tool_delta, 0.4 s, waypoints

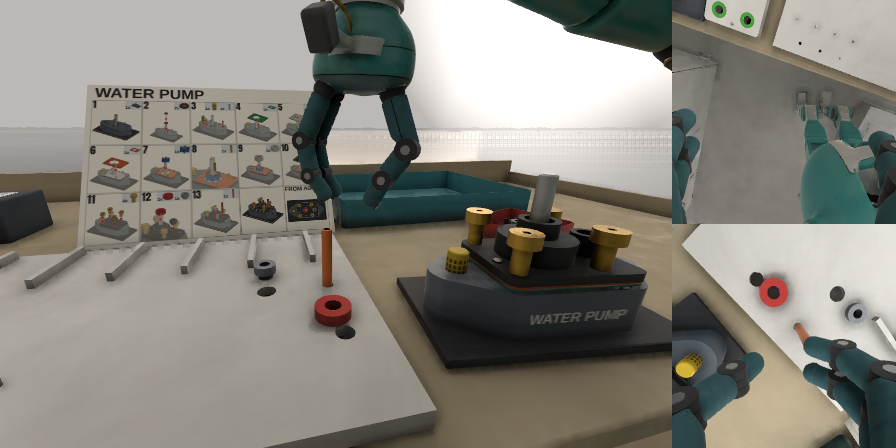R 14 55 281, -8 100 0, -90 -7 43, 30, tips 0 -24 146, 12 23 146, -12 22 147. L -355 -209 -18, 0 100 0, 88 0 48, 126, tips 0 75 145, 12 -74 147, -12 -74 147. Base. Head -29 18. Camera 189, 0 31 95, 100 0 0

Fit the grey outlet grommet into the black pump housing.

R506582542494504433499t500501501i500500500m500500500 L500500500500500500500 B500500500 E501499
